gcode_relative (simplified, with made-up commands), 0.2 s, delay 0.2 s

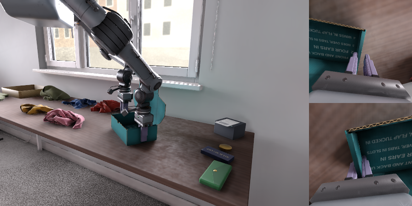R 411 -99 26, 0 3 -100, -32 95 3, 13. L 329 126 86, -2 6 -100, -32 94 6, 22. Base. Camera 306 -902 387, 19 96 -23, 98 -18 4

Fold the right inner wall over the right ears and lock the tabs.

T1 G91 G1 X-0.9 Y1.0 Z-3.0 A-1.5 B-0.8 C0.0 S10.5
T2 G91 G1 X0.0 Y0.0 Z0.0 A0.0 B0.0 C0.0 S21.6
